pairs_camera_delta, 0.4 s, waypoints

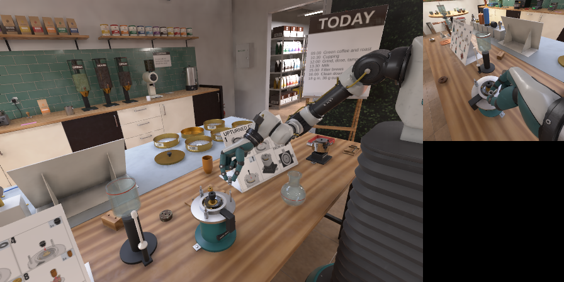R 61 118 646, -12 96 -24, -96 -4 29, 2, tips 15 35 124, 16 60 125, 7 44 70, -10 40 62, -21 39 56. Base. Camera 1380, -7 -92 -37

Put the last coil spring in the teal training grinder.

position x=+1 y=+10 z=+3 rotation rx=-0.1 ry=-0.2 rz=-0.1 grip=-2 thumb thumb_x=+0 thumb_y=+4 thumb_z=-1 index index_x=+0 index_y=-3 index_z=-1 middle middle_x=+0 middle_y=+0 middle_z=+0 ring ring_x=+0 ring_y=+0 ring_z=+0 little little_x=+0 little_y=+0 little_z=+1 | base forward=+0 left=+0 turn_left=+0.0
